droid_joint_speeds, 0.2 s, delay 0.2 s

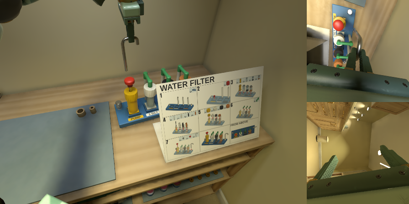R joints 5 21 -120 34 -64 108 -150, -191 -203 744, -79 54 29, 0 -47 88, 110. L joints 122 29 -112 62 140 -109 10, 604 277 1214, 15 10 -98, 79 58 18, 10. Torso joints 385. Base. Camera 127 27 1424, 67 23 -71, 33 -94 0

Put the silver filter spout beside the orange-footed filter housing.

[-0.01, 0.00, 0.01, 0.02, 0.01, -0.03, 0.02, 0.00, 0.02, 0.04, 0.00, 0.06, 0.00, 0.01, 0.02, 1.00, 0.000, 0.138, -0.150, 0.00]
